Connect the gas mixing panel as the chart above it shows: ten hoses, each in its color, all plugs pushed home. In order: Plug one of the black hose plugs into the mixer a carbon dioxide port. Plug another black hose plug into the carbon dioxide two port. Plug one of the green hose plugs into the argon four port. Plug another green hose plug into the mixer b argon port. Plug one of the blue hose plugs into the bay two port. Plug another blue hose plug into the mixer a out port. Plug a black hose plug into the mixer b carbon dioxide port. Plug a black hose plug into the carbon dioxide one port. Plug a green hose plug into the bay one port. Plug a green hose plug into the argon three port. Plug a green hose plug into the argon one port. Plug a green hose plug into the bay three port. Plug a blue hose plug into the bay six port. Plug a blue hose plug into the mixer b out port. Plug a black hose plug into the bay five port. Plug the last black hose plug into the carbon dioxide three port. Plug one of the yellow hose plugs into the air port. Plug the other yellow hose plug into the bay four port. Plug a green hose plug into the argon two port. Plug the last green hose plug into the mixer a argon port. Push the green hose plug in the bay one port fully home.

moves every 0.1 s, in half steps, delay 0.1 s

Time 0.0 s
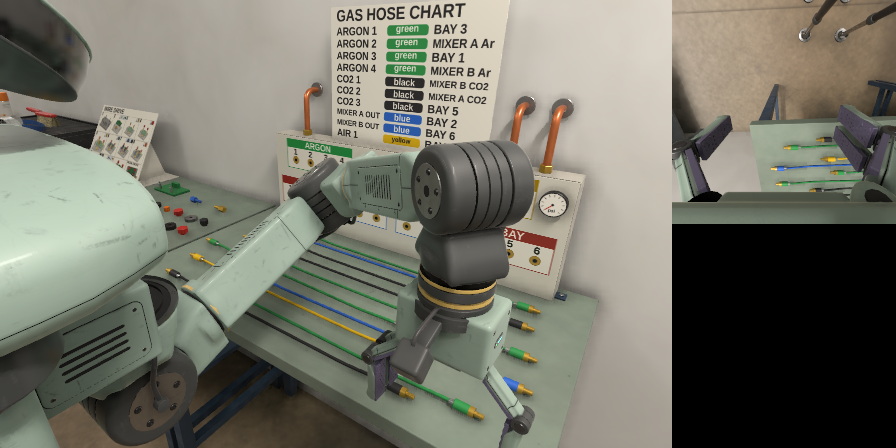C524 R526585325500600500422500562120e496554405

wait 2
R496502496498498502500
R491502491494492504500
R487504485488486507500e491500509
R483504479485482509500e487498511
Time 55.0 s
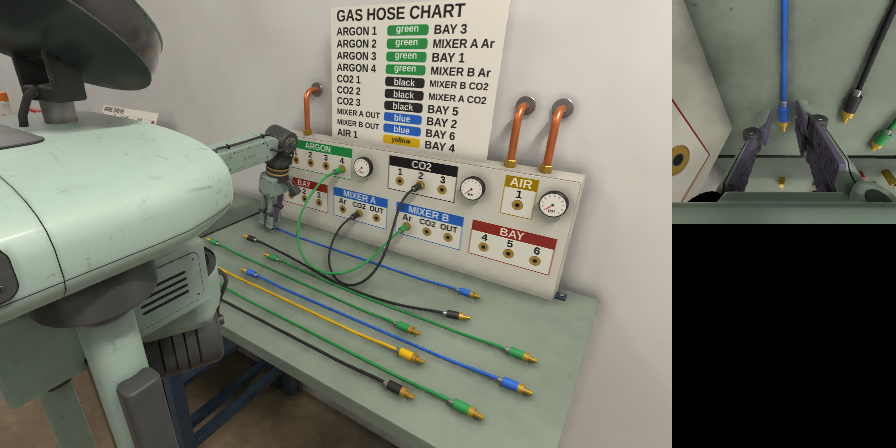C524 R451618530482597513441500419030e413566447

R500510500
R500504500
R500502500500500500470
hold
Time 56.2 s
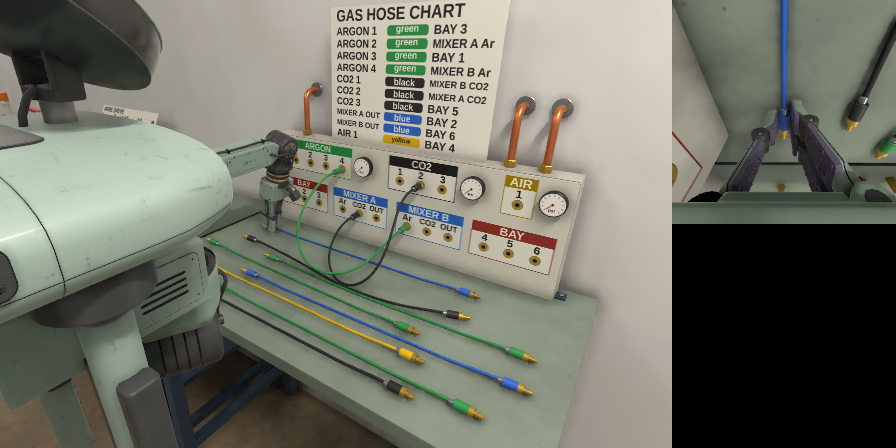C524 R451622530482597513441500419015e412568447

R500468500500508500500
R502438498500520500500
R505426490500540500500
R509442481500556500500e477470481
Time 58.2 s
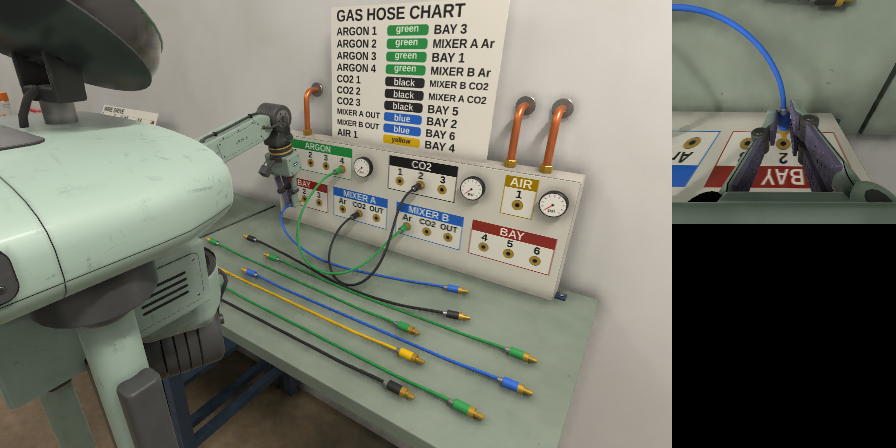C524 R467603528512598516419500559015e410566446

hold
hold
hold
R504498504500502500500
R507498508
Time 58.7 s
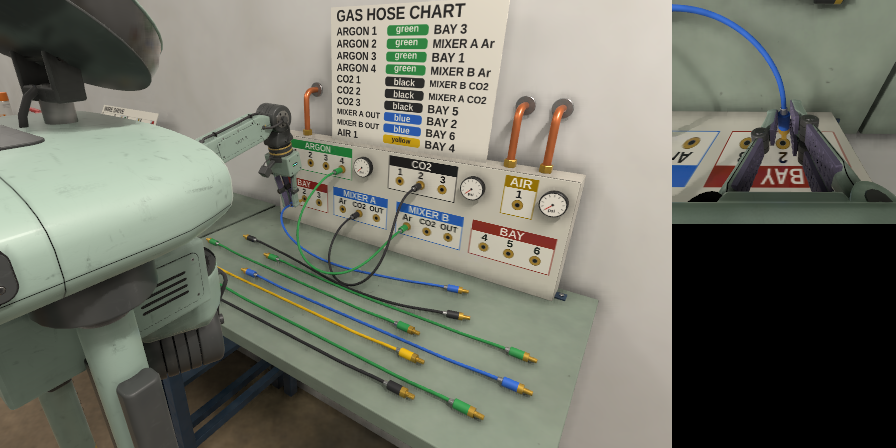C524 R467603528512598517419500559015e410567446

R509498509500502502500
R507498510
R507498508
R507500510
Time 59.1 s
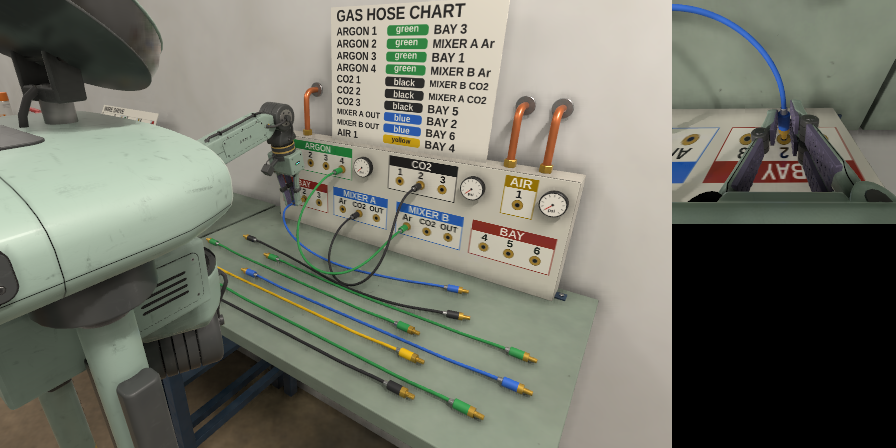C524 R468602530512598517420500560015e413566447

R507500510502500498500
R509500509
R509500511
R511500513
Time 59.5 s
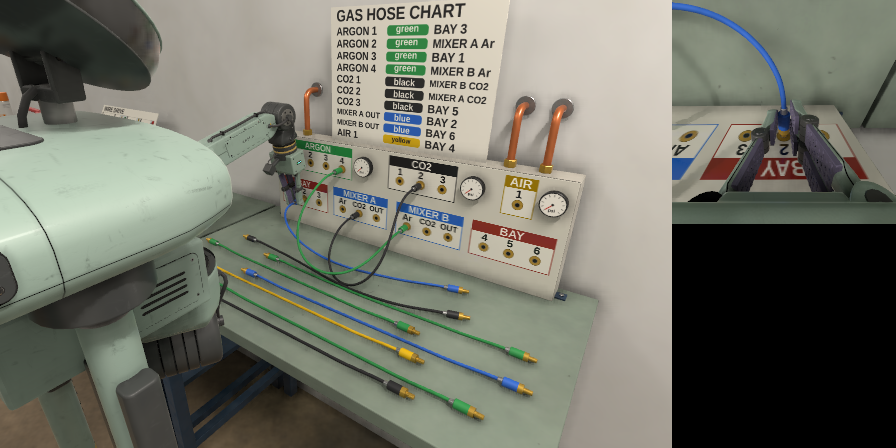C524 R469602531512598517420500560015e415567448

R511500513504500498500
R511500515
R513500517
R513500517
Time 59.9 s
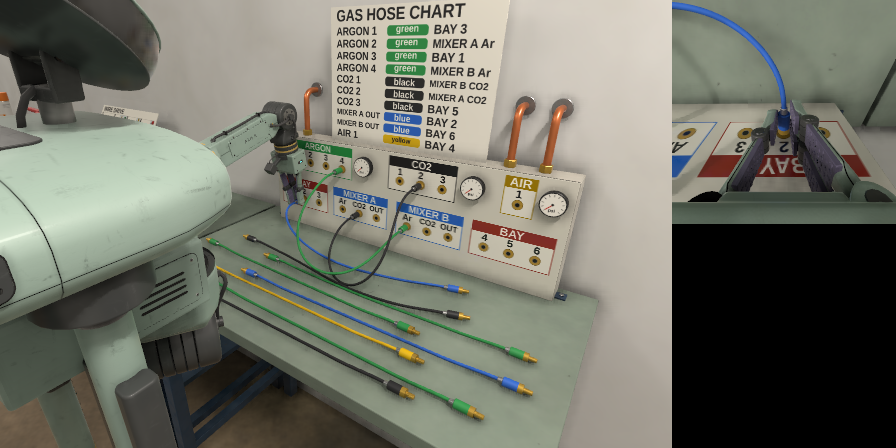C524 R470602532512598516420500560015e417567448

hold
hold
R504500506502500498500
R502500502500500500511
R500500500
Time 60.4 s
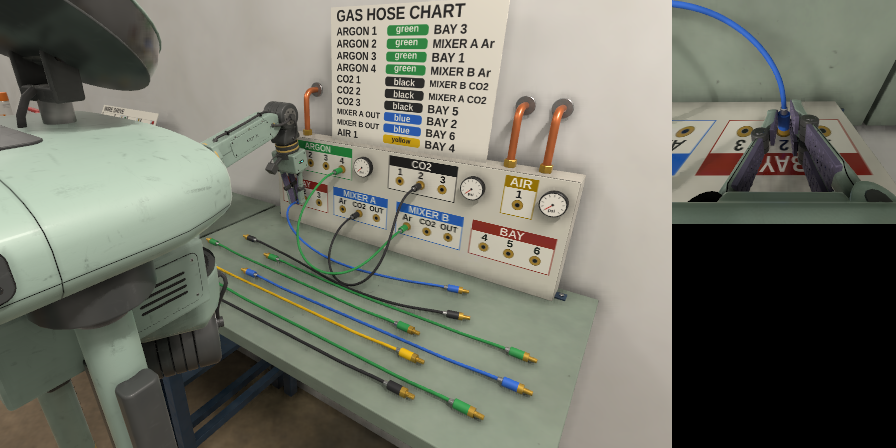C524 R471602533512598516420500560015e418567449

hold
hold
R500494498
R493468488
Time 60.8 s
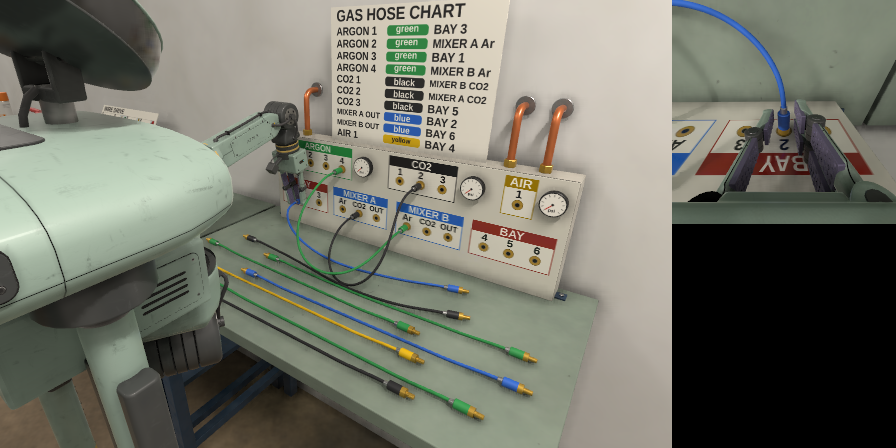C524 R471602533512598516420500560026e418567449

R486438477500502500500e489464485
R493412458500506500500e487450479
R510402443500510500500
R542412431500518500500
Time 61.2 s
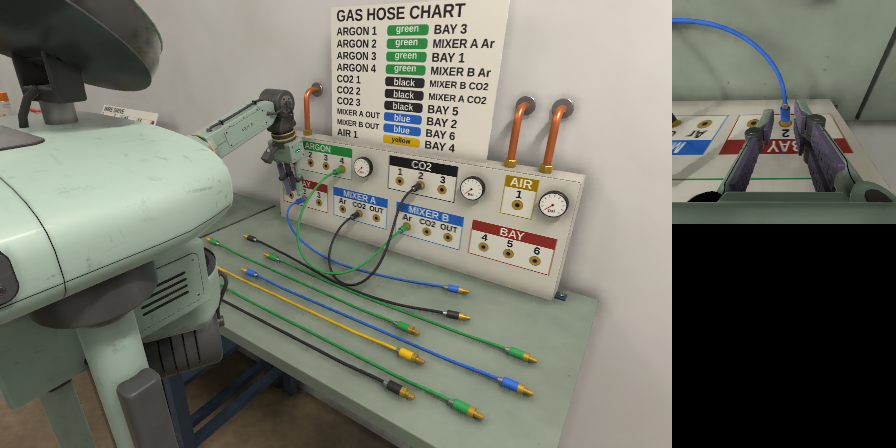C524 R469592529513598516421500561026e416561446

R565428426498524500504
R583444422498528500500e520470493
R591456422500530500500e526472496
R595462424500530500500e530478498
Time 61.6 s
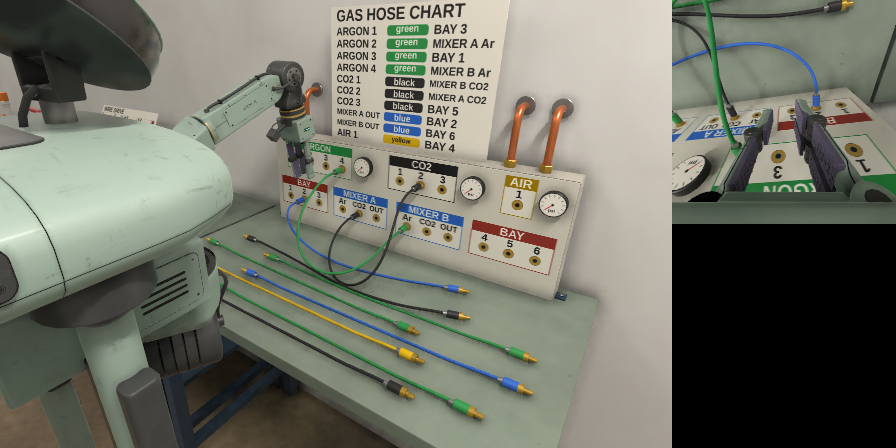C524 R481576514515598514431500573030e417554444

R599464421498532500500e540482503
R597466423498532498500e544482503
R595470426500530498500e546484503
R599474421500530498500e552486505
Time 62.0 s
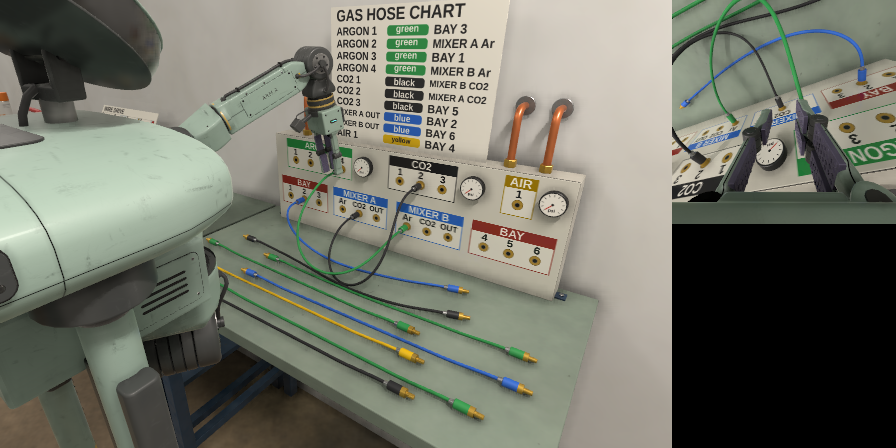C524 R500569498518598511448500586030e424549444

R599480421500530500500e556488504
R599488419500532500500e560492504
R599496421500532498500e560496504
R599502421498532498500e564500504
